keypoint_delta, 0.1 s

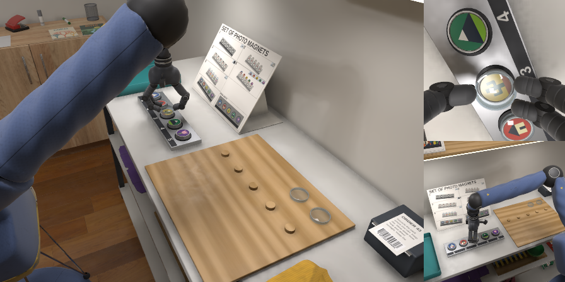R -164 625 1099, 0 100 1, -100 0 4, 41, tips 0 -32 159, 15 31 160, -15 31 160. Base. Camera 672, 0 57 82, 100 0 0

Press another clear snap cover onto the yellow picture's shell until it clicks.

R500503500485500500514500499t500505498i500495498m500495498 B500500500
